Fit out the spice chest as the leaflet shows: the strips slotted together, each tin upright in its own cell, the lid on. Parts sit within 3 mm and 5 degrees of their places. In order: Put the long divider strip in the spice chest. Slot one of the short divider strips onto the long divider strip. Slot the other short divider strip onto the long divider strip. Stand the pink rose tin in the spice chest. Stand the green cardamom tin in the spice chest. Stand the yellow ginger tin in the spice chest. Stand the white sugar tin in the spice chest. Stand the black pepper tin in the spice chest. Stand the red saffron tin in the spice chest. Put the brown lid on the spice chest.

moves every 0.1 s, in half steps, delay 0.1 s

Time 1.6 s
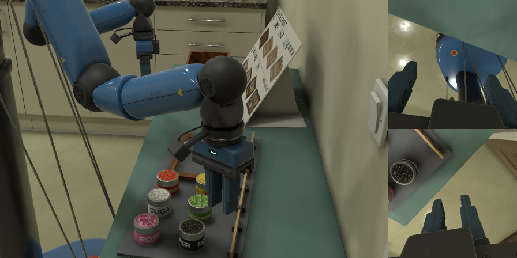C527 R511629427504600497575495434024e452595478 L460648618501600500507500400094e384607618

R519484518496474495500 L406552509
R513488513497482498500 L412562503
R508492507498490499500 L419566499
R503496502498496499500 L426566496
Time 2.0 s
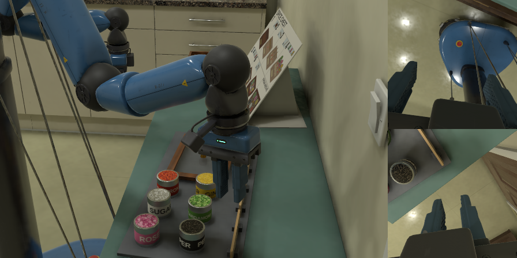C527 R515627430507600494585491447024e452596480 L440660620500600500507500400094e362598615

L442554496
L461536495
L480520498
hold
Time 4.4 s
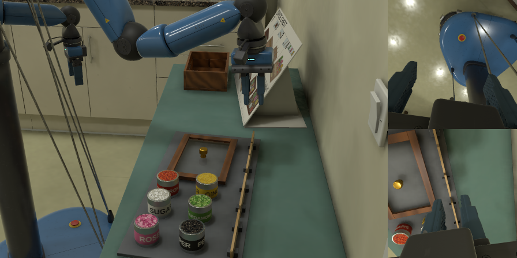C527 R536626527509600496597490478024e461596553 L393671678500600499539499408094e323590646

hold
hold
hold
hold
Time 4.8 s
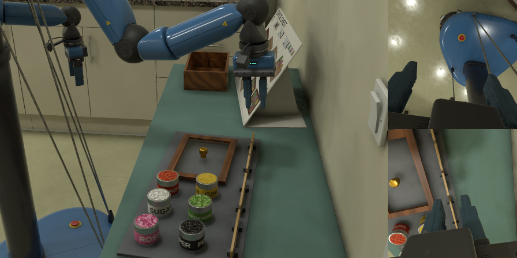C527 R537627525509600497597491478024e461596553 L394671676500600500539500408094e323590646

hold
hold
hold
R501504498 L501504498
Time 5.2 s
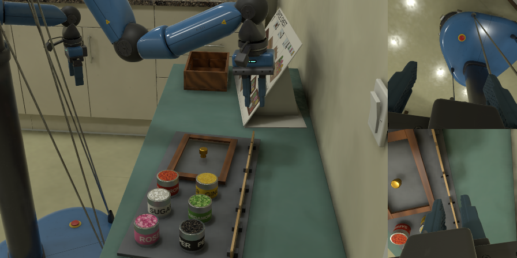C527 R537627525509600496597491478024e461596553 L393671677500600500539500408094e323590646

R499514502e500516500 L499516502e500516500
R498528503e500534500 L498530503e499532497
R499542502e500542500 L499542502e500542500
R500552500e497542501 L500552500e502542501
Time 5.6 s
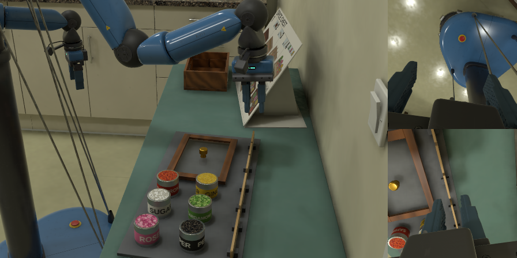C527 R536631526509600496597491478024e461599553 L393676677500600500539500408094e323594646

R501548498e497542501 L501548498e502542501
R501542498e500542500 L499540497e500540500
R500538500e500540500 L500538500e500540500
R499538502e500540500 L499538502e500540500
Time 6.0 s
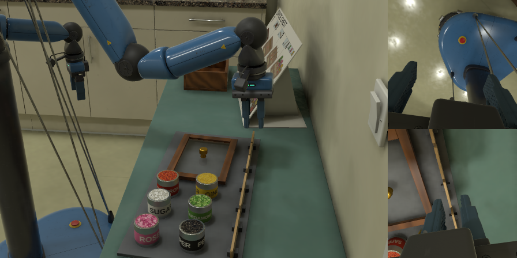C527 R537642525509600496597491478024e461609553 L394686677500600500539500408094e323603647

R499538502e500540500 L499540502e500540500
R500536500e500540500 L500536500e498540499
R500524500e503536499 L500524500e496536500
hold
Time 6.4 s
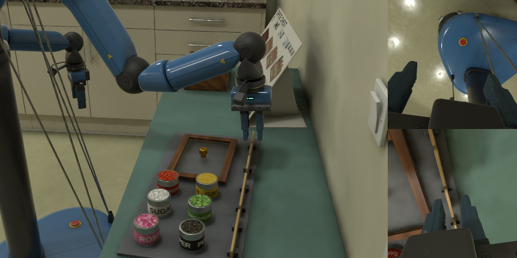C527 R537650525509600496597491478024e461618553 L394694677500600500539500408094e323612646

hold
L500500500
hold
hold
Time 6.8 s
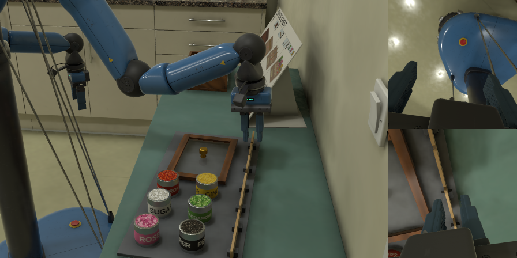C527 R537650525509600496597491478024e461620553 L393695677500600500539500408094e323614646

hold
hold
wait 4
R500510512502500504500
R499520525503498507500
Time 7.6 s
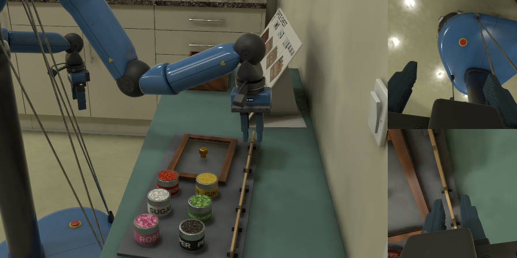C527 R537650525509600496597491478024e461620553 L393695677500600500539500408094e323614646

R501530538504498509500
R501538545505498512500
R500538535504498509500
R500536519
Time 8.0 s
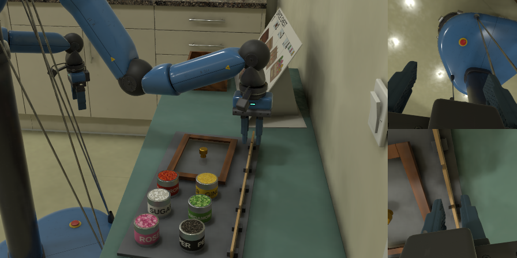C527 R537657533502600500598498479024e462620555 L393695677500600500539500408094e323614646

R499534506
R499530502500500500500
R500526500
R500522500
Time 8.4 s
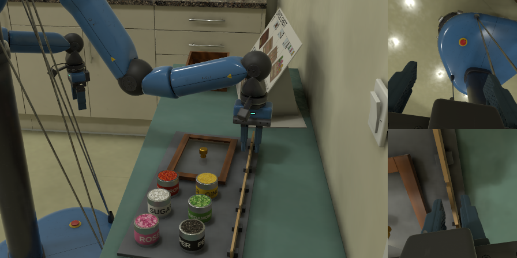C527 R537664535500600500598500480024e461620556 L393695677500600500539500408094e323614646

R500512500
hold
hold
R498500499500500500476
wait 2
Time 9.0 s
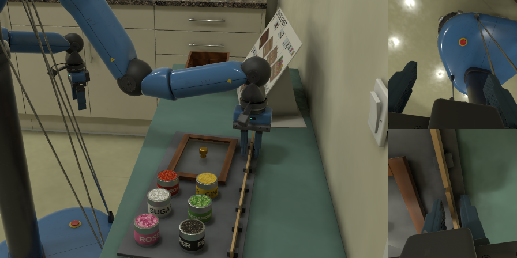C527 R537667535500600500598500480024e461621556 L393695677500600500539500408094e323614646

hold
hold
hold
hold
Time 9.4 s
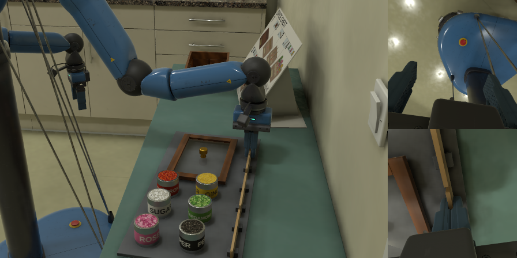C527 R537667535500600500598500480004e461621556 L394695677500600500539500408094e323614646

hold
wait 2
R500478500
R501454503498500499500
R501434510496500491500
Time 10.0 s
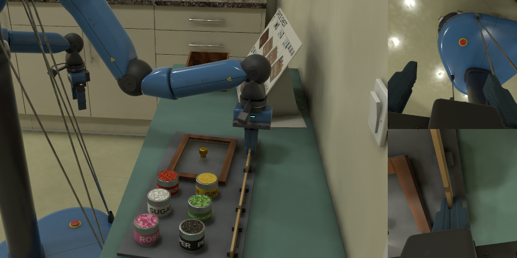C527 R537664535500600500598500480004e461621556 L394695677500600500539500408094e323614646

R499424521497500482500
R497432547497500477500
R494446576498500476500
R489468593500502481500
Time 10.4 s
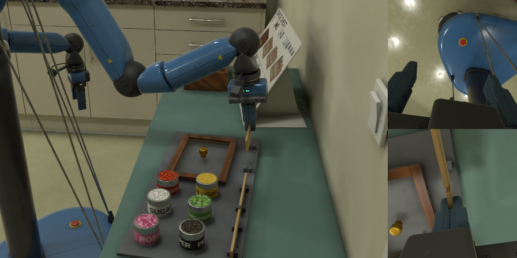C527 R537649543514599497597485480004e458623559 L393695677500600500539500408094e323614646

R486486601503502490500
R484498605506500494500
R484500605507500497500
R484500605508502498500
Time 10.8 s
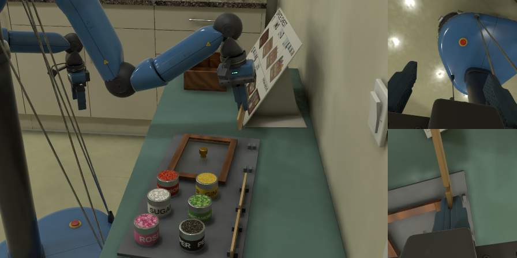C527 R533646568523597499595478478004e450627569 L394695677500600500539500408094e323615646

R483500604508502498500
R483498604507500500500
R484498605508500502500
R483500604508502502500
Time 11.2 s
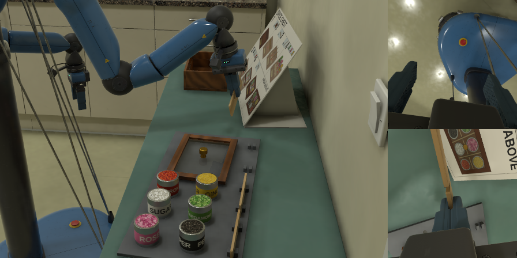C527 R530646588523597503595478476004e448628574 L393695677500600500539500408094e323614646

R483500604508500502500
R483498604507500504500
R482498605506502506500
R480498604504502505500
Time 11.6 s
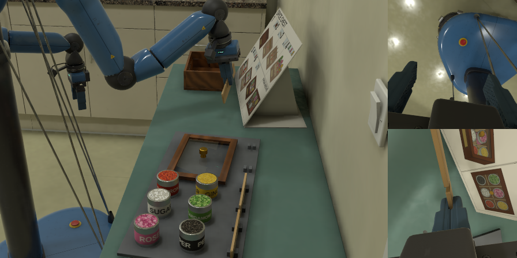C527 R527646611521598508595482474004e448627581 L393695677500600500539500408094e323614646

R481498603503500507500
R481500603502500508500
R481498603501502510500
R481498603499502509500
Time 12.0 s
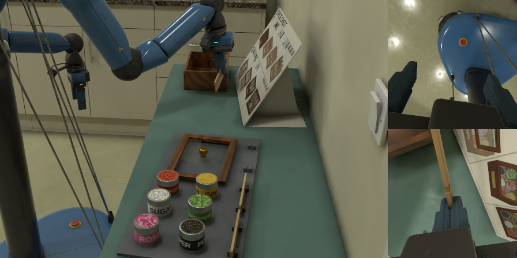C527 R523646634515598509595487473004e452623590 L393695677500600500539500408094e323614646

R480498600498500511500
R478498599495502513500
R480498600492502514500
R480498600490502513500
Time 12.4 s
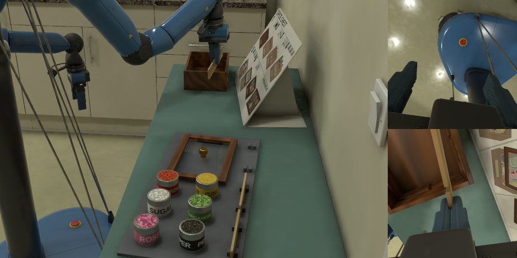C527 R519646657506600505596495472004e457616603 L393695677500600500539500408094e323614646

R480500600491502511500
R482502594
R484504581
R490510557
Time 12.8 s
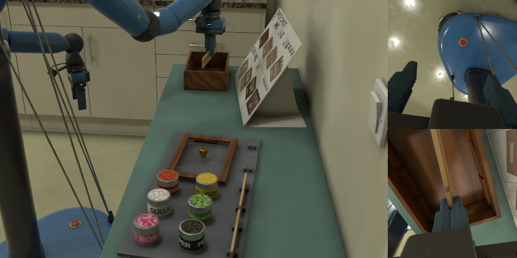C527 R515647678500600499596500471004e462603619 L394695677500600500539500408094e323614646

R494514529
R499510509502502501500
hold
hold
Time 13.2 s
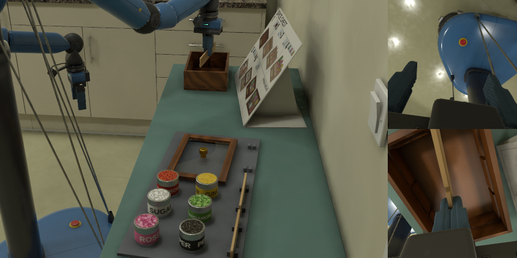C527 R514649684500600500595500470004e462599624 L393695677500600500539500408094e323614646

hold
R498510499501498498500
R498520499
R498522499500494500500
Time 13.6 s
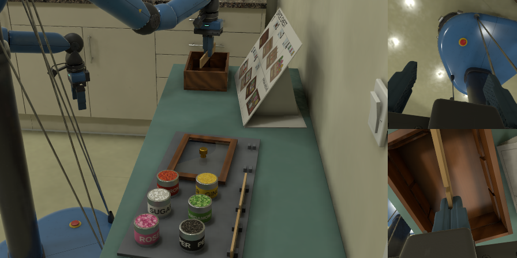C527 R514650684500600500596500471004e462599623 L393695677500600500539500408094e323614646

R499516497500488500500
R501512498500486500500
R500510500500486500500
R500510500500484500500
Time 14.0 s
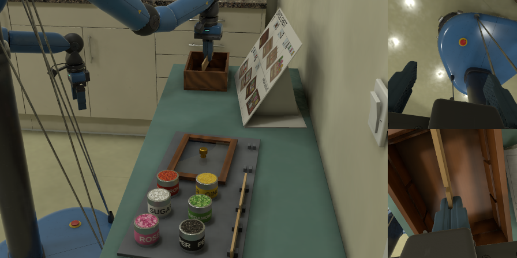C527 R514654684500600500598500479004e462600623 L394695677500600500539500408094e323614646

R500512500500484500500
R500514500500490500500
R503514499500494500500
R503514499
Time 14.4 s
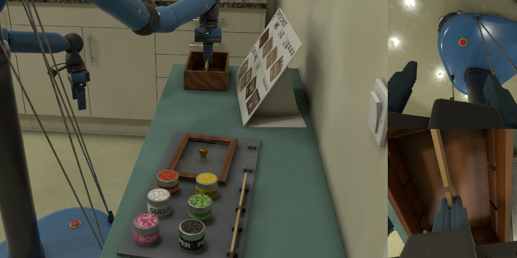C527 R514657684500600500599500489004e462600623 L393695677500600500539500408094e323614646

R500510500
R496506500
R490506501
R491506499500500500500
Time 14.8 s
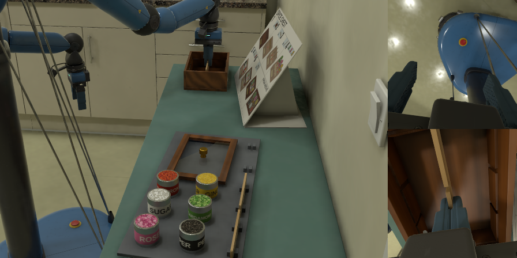C527 R514658684500600500599500489004e462600623 L393695677500600500539500408094e323614646

R497506501
hold
R500498500
hold
